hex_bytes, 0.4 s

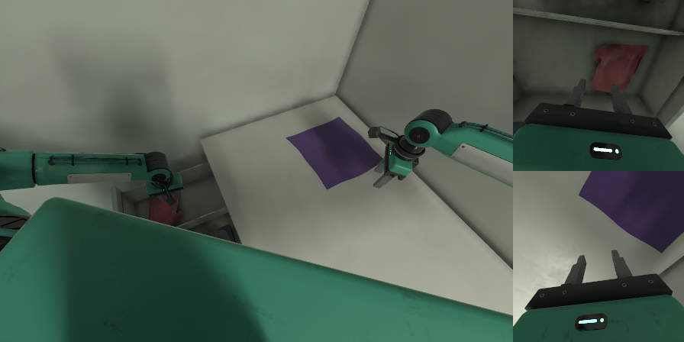R 382 565 341, -6 100 -3, 36 5 93, 50. L -326 731 352, -13 99 1, -93 -12 -35, 49. Base. Head 14 57. Camera 1481, 0 84 54, 100 0 0

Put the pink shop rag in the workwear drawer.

8008008008008008008AC7F1815AAE8518188E880F800800800800800
